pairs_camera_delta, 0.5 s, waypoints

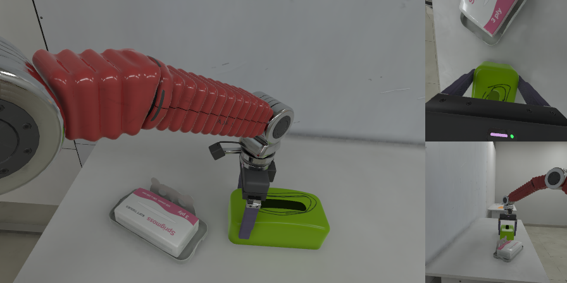R 74 171 663, -8 79 61, 3 -61 79, 114. Camera 585, 8 -79 -61

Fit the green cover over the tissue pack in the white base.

position x=-7 y=-36 z=-27 rotation rx=-0.1 ry=+0.7 rz=+0.7 grip=-3
